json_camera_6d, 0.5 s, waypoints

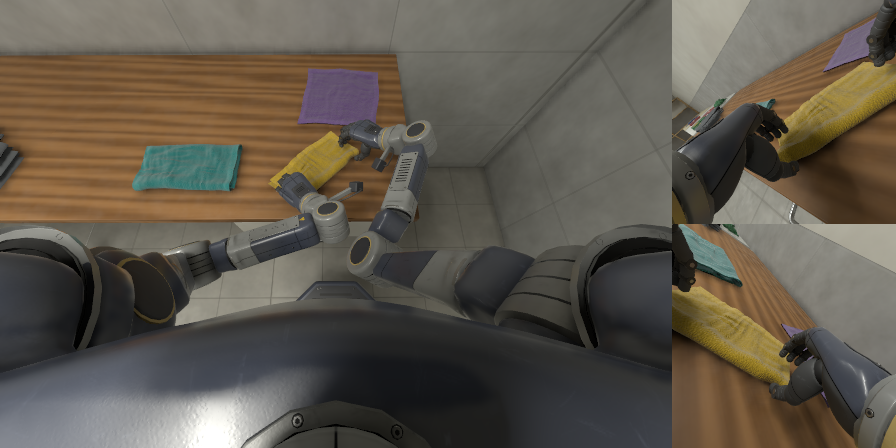R 44 -228 730, -30 17 94, -71 -70 -10, 45, tips 15 16 124, 21 76 125, 4 76 125, -13 77 121, -28 79 109. L -101 -91 677, -17 6 98, 60 80 6, 48, tips 14 -14 125, 21 -77 125, 4 -76 125, -12 -77 121, -28 -79 109. Base. Head 0 69. Camera 1445, 0 -36 -93
{"right": {"position": [0.044, -0.228, 0.730], "rotation": [-0.641, 0.693, -0.329, -0.707, -0.701, -0.099], "gripper": 0.045, "thumb": [0.015, 0.016, 0.124], "index": [0.021, 0.076, 0.125], "middle": [0.004, 0.076, 0.125], "ring": [-0.013, 0.077, 0.121], "little": [-0.028, 0.079, 0.109]}, "left": {"position": [-0.101, -0.091, 0.677], "rotation": [0.779, -0.603, 0.174, 0.603, 0.796, 0.059], "gripper": 0.048, "thumb": [0.014, -0.014, 0.125], "index": [0.021, -0.077, 0.125], "middle": [0.004, -0.076, 0.125], "ring": [-0.012, -0.077, 0.121], "little": [-0.028, -0.079, 0.109]}, "base": [0.000, 0.000, 0.000], "head": [-0.001, 1.201]}

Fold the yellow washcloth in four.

{"right": {"position": [0.049, -0.235, 0.689], "rotation": [-0.769, 0.551, -0.324, -0.595, -0.802, 0.048], "gripper": 0.044, "thumb": [0.015, 0.017, 0.124], "index": [0.021, 0.077, 0.125], "middle": [0.004, 0.077, 0.125], "ring": [-0.013, 0.077, 0.121], "little": [-0.028, 0.078, 0.109]}, "left": {"position": [-0.106, -0.118, 0.644], "rotation": [0.903, -0.420, 0.090, 0.428, 0.898, -0.099], "gripper": 0.045, "thumb": [0.015, -0.018, 0.125], "index": [0.021, -0.077, 0.125], "middle": [0.004, -0.077, 0.125], "ring": [-0.012, -0.077, 0.121], "little": [-0.028, -0.079, 0.109]}, "base": [0.000, 0.000, 0.000], "head": [0.007, 1.183]}
